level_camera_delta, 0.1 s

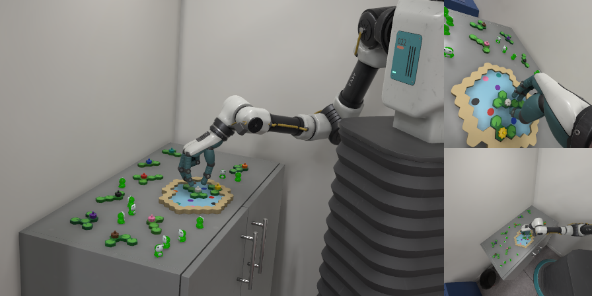R -30 565 1454, -2 100 -5, -96 -4 -26, 21, tips 14 25 125, 24 61 126, 6 60 125, -10 43 56, -22 42 51. Base. Camera 607, 2 31 95, 100 -7 0

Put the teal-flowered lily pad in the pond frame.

R485495551502526499516t501497500i500513499m500511500r500499504l500499504 B500500500
